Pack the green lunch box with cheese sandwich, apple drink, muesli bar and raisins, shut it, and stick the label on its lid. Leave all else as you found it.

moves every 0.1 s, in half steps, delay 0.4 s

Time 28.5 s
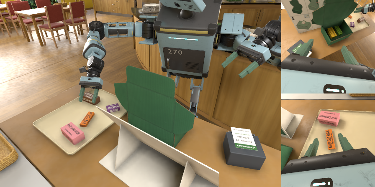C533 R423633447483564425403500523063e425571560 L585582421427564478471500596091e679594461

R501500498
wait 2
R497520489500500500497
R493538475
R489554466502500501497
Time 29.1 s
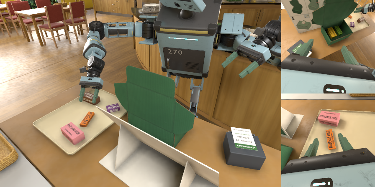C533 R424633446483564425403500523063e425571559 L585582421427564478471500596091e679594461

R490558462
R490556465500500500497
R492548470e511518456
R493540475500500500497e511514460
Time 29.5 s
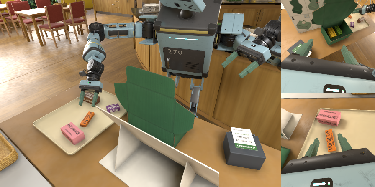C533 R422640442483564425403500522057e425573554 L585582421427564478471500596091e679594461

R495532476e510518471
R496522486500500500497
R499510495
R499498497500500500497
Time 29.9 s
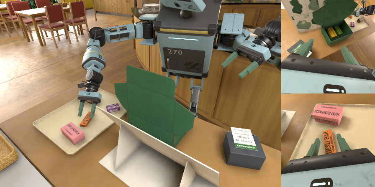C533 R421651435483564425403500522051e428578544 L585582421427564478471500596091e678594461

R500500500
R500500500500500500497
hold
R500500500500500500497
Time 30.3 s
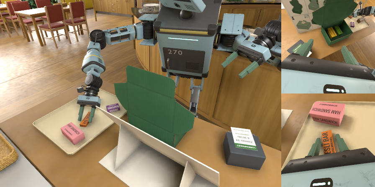C533 R420654433483565426402500522045e429580541 L585582421427564478471500596091e678594460

hold
R500500500500500500497
hold
R500500500500500500497
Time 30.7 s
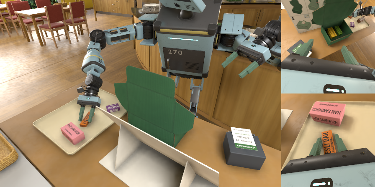C533 R420654433483565426402500522039e429580541 L585582421427564478471500596091e678594460

hold
R500496500500500500497
R500478500
R502454501
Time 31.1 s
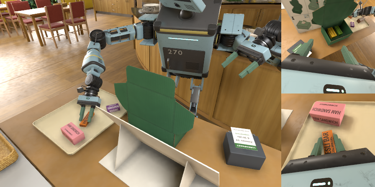C533 R420654433483565426402500522034e429580541 L585582421427564478471500596091e678594460

R505428503500500500497
R512414507e494446522
R530416520500502500500e492456534
R554432531500504500500e492470539
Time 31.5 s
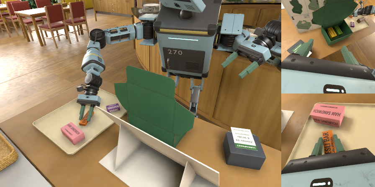C533 R420649433483564426403500522034e428577543 L585582421427564478471500596091e678594460

R571454541500506500500
R580468546500506500500
R585480549500506500500
R588478548500508500500e497498514
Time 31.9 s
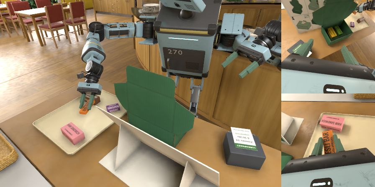C533 R427632437482565426403500524033e426568549 L585582421427564478471500596091e678594461

R588480548500508500500e500492500
R588480543500508500500e503490486
R593484530500508500500e510492462
R596486513500512500500e516490431
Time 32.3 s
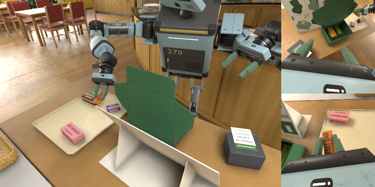C533 R445626447478564427404500529033e425568555 L585582421427564478471500596091e679594461

R595496492501514498500e532488399
R591500469501516498500e548490380
R583506451503518499500e560498375
R577508438500518500500e571502379
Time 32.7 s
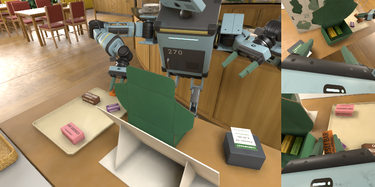C533 R464622454472564428407500536033e427566547 L585581421427564478471500596091e678594461

R571510432500516500500e578506392
R567512430500516500500e580510405
R566512432500518500500
R561512438500516500500
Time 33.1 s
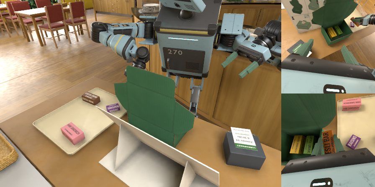C533 R483623445464564433412500547033e440565521 L585582421427564478471500596091e678594461

R549506450500512500500
R533506466500508500500
R517502482
hold
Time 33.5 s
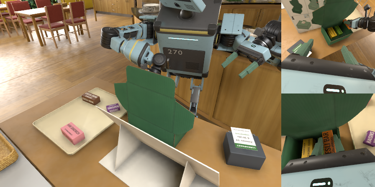C533 R497625430455564438419499558033e457569502 L585582421427564478471500596091e678594460

hold
hold
hold
hold
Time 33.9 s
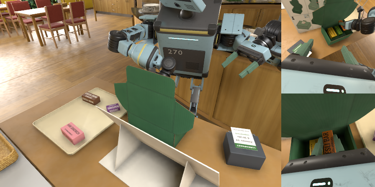C533 R502626425453564440421499561033e464570497 L585582421427564478471500596091e678594461

R494518494
R486540488
R488558489e501528498
R492562493e507528495
R498552496
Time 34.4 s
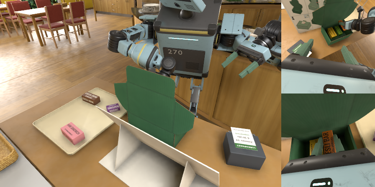C533 R501627425453564439421499561033e464571498 L585582421427564478471500596091e678594461

R498540499
R500532500
R500526500
R500514500
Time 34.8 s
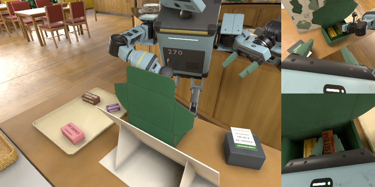C533 R499639423453564439421499561033e465577497 L585582421427564478471500596091e678594460

R499506502501500498512
hold
R500504500
hold
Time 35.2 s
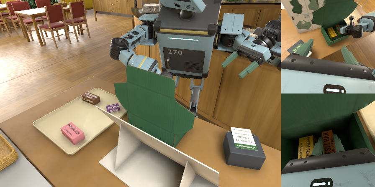C533 R499644423453564439421499561034e465581497 L585582421427564478471500596091e678594460

hold
hold
R502478504
R503454506500502500500
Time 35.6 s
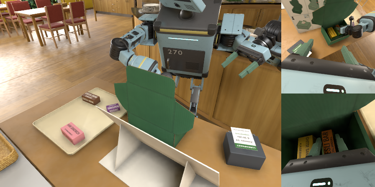C533 R499645423453564440421500561046e465581497 L585582421427564478471500596091e678594460

R498430512500504500500
R490420522500506500500e482450511
R466428536502514497500e469452522
R440446549503522495500e456468533
R423466558504526493500e446478543
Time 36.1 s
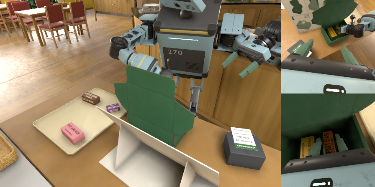C533 R499638424453565440421500562046e464576497 L585582421427564478471500596091e678594460

R419482562506528494507e446490545
R416494563506530494500e446492550
R417508561507528492510
R420520560505528491500
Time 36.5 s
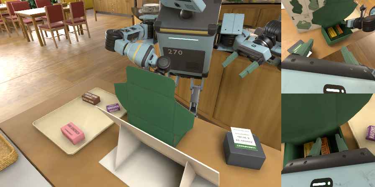C533 R490624433448567447429501570046e455568504 L585582421427564478471500596091e678594460

R421532561504528493509
R424536556506526494500
R432536551506524494505e467512546
R447530541505518496500
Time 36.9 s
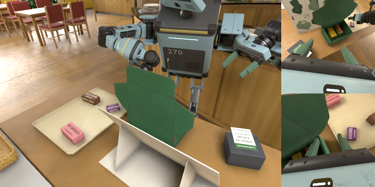C533 R472624446442572461445501584062e443569515 L585582421427564478471500596091e679594461

R464522528502512497500
R481510512501508498500
R493504505
hold
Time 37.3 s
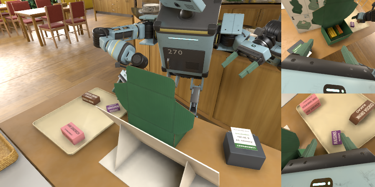C533 R457632458440576475462501593076e436572525 L585582421427564478471500596091e678594460

hold
R511504501499500506500
R520512505497500514497
R527524509494502519500
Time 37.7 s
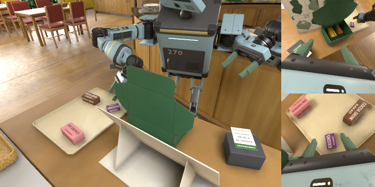C533 R453634461439576478467500594076e435573527 L585582421427564478471500596091e678594460

R526534508493504521500e528516459
R504546500495502518497e522514469
R481552494e508518491
R470552492499500502497e498522503
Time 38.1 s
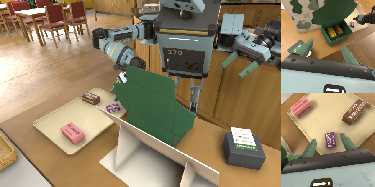C533 R457636462433570477467500594073e438575523 L585582421427564478471500596091e678594460

R471544490
R475536491500500500497
R481530494
R489518496500500500497
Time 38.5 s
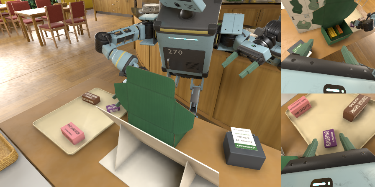C533 R455647461427564476468500595067e440579519 L585582421427564478471500596091e678594461

R494508499
R498502499500500500497
hold
R500500500500500500497
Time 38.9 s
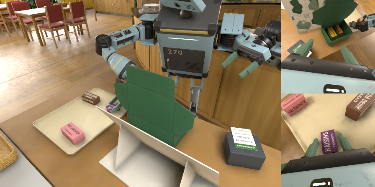C533 R450653460427564476468500595061e440582520 L585582421427564478471500596091e678594461

hold
R502500501500500500497
hold
R500500500501500498497
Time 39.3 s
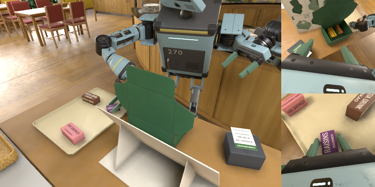C533 R450653459427564476468500595055e440583520 L585582421427564478471500596091e678594461

hold
R500500500500500500497
hold
R500500500500500500497
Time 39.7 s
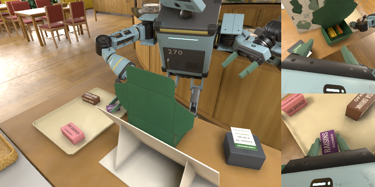C533 R450653460427564476468500595049e440583520 L585582421427564478471500596091e678594461

R500494500
R500474500500500500497
R501448498
R504422498500498500500e490452510
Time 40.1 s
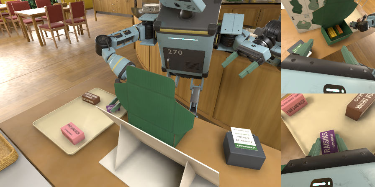C533 R450653460427564476468500595046e440583520 L585582421427564478471500596091e678594461

R515408495500496500497
R539414483500492500500
R565430475500488500500
R583448467499482502500
